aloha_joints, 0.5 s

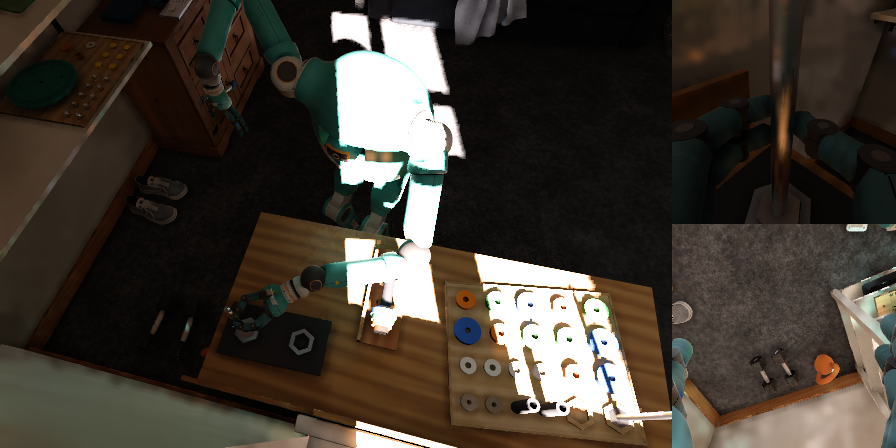R joints 86 147 -76 144 110 -67 -73, 225 -435 190, -1 -1 -100, 0 100 -1, 126, tips 0 -75 146, 12 74 147, -12 74 147. L joints 64 35 -34 87 14 -25 126, 730 45 156, 85 -49 -18, -50 -87 2, 8, tips 0 12 145, 12 -13 146, -12 -14 146. Torso joints 402. Base. Camera 775 450 1181, -37 -30 -88, -56 83 -4
[1.111, 0.605, -0.602, 1.513, 0.242, -0.436, 2.192, 0.07, 0.000, 0.012, 0.145, 0.012, -0.013, 0.146, -0.012, -0.014, 0.146, 1.503, 2.564, -1.321, 2.507, 1.918, -1.174, -1.275, 1.00, 0.000, -0.075, 0.146, 0.012, 0.074, 0.147, -0.012, 0.074, 0.147, 0.402, 0.000, 0.000, 0.000]

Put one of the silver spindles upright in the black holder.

[1.108, 0.600, -0.599, 1.508, 0.239, -0.427, 2.187, 0.00, 0.000, -0.009, 0.134, 0.012, 0.002, 0.140, -0.012, 0.004, 0.139, 1.502, 2.563, -1.321, 2.507, 1.918, -1.174, -1.274, 1.00, 0.000, -0.075, 0.146, 0.012, 0.074, 0.147, -0.012, 0.074, 0.147, 0.402, 0.000, 0.000, 0.000]
